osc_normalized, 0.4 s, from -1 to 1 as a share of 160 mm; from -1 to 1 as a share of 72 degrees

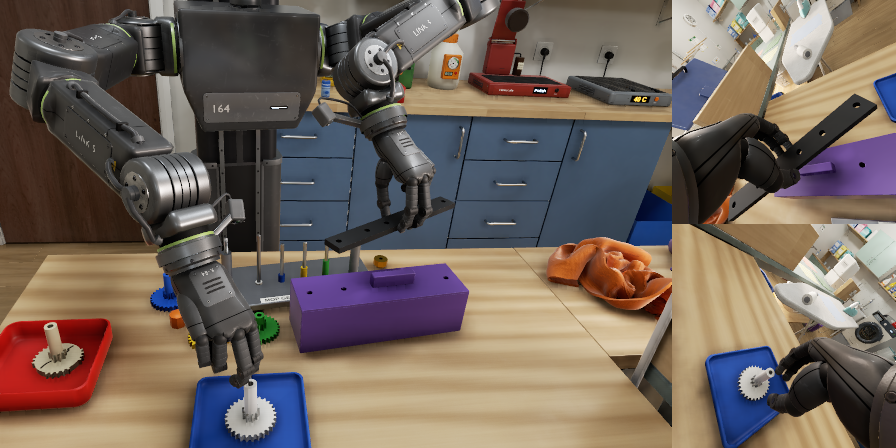R 707 -131 86, -1 0 -100, 92 40 -1, 25, tips 12 21 105, 20 58 105, 6 58 106, -8 33 55, -18 33 50. L 582 113 177, 0 0 -100, -92 -39 0, 23, tips 12 -22 104, 21 -57 105, 5 -57 105, -9 -36 47, -18 -35 43. Base. Camera 1121 -181 481, -83 32 -47, 32 94 7

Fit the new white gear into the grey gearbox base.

[0.046, 0.067, -0.001, 0.000, 0.000, 0.000, 0.40, 0.000, 0.000, 0.000, 0.000, 0.000, 0.000, 0.000, 0.000, 0.000, 0.000, 0.000, 0.000, 0.000, 0.000, 0.000, 0.000, 0.003, 0.000, 0.000, 0.000, 0.000, 0.80, 0.000, 0.000, 0.000, 0.000, 0.000, 0.000, 0.000, 0.000, 0.000, 0.000, 0.000, 0.000, 0.000, 0.000, 0.000, 0.000, 0.000, 0.000]
